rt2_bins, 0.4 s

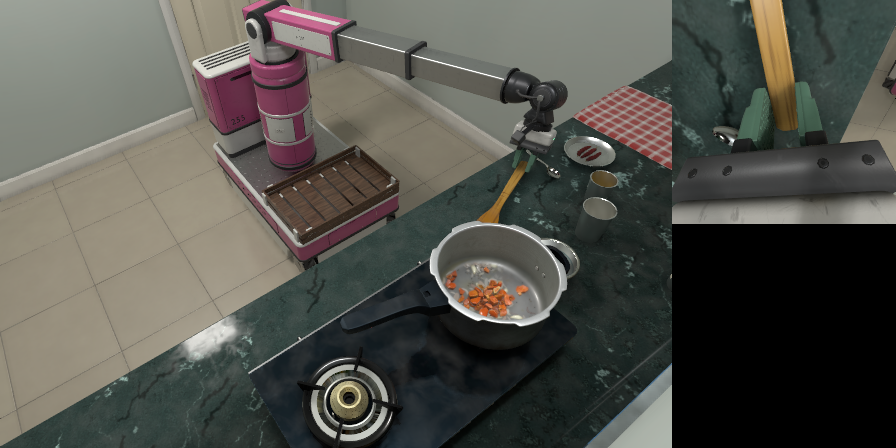R 1020 155 857, 12 -31 -94, -93 -36 0, 23. Camera 1564 -762 1709, -58 35 -74, 57 82 -6

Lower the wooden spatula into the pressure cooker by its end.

0 129 121 201 127 129 132 255
